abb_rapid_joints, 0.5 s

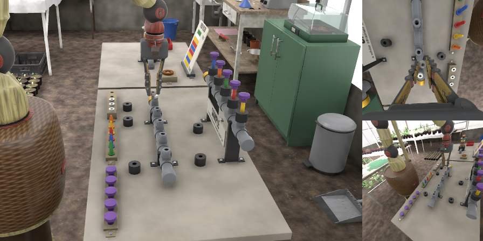R joints -25 8 29 101 1 42 -71, 489 221 150, -1 0 -100, -99 -10 1, 20. Torso joints 246. Camera 504 -1079 697, 6 89 -46, 100 -5 4
MoveAbsJ [-25.4,8.1,29.5,100.7,0.7,42.1,-70.8], vmax, fine, tool0;
g_MoveTo 20.3;
Set_torso [245.8];

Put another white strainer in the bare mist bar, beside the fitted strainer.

MoveAbsJ [-23.1,9.4,29.9,99.9,-0.1,41.1,-72.6], vmax, fine, tool0;
g_MoveTo 16.7;
